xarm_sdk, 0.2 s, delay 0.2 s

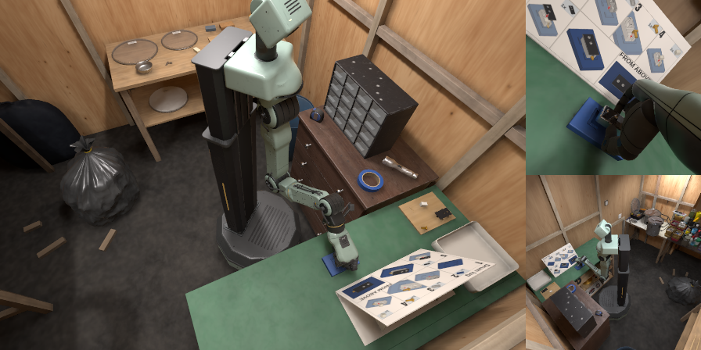R 485 -236 38, 5 -12 -99, 76 -64 11, 15, tips 22 32 129, 23 78 131, 8 54 76, -13 51 67. Base. Camera 337 -665 1103, -24 51 -83, 90 43 1
arm.set_servo_cartesian([484.8, -236.2, 37.9, 173.5, 3.5, 49.8])
arm.set_gripper_position(108)
arm.move_thumb(22.4, 32.3, 129.1)
arm.move_index(23.2, 78.1, 130.9)
arm.move_middle(7.9, 54.1, 75.5)
arm.move_ring(-13.5, 51.4, 67.0)
base.move(0.0, 0.0, 0.0)

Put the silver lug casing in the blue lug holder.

arm.set_servo_cartesian([486.5, -234.1, 29.0, 171.9, 4.4, 49.5])
arm.set_gripper_position(1)
arm.move_thumb(22.6, 38.5, 126.6)
arm.move_index(24.4, 69.9, 128.2)
arm.move_ring(-13.4, 51.4, 67.0)
base.move(0.1, 0.0, 0.0)
